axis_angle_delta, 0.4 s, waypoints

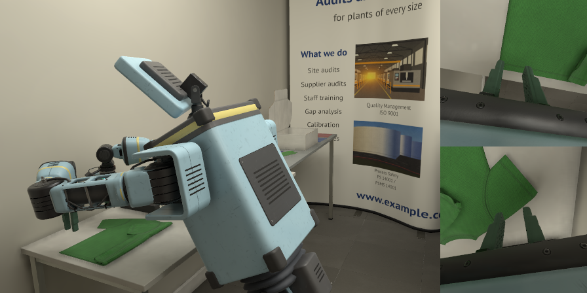R 656 -102 95, 1 0 -100, 100 2 1, 30. L 594 149 87, -1 0 -100, -100 -1 1, 31. Base. Camera -543 996 616, 50 -85 -19, -87 -50 -4

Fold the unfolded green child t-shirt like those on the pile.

right position: 1.8 2.1 -5.5; gripper: 2.9
left position: 0.3 2.1 -5.4; gripper: 2.8
base: 0.0 0.0 0.0
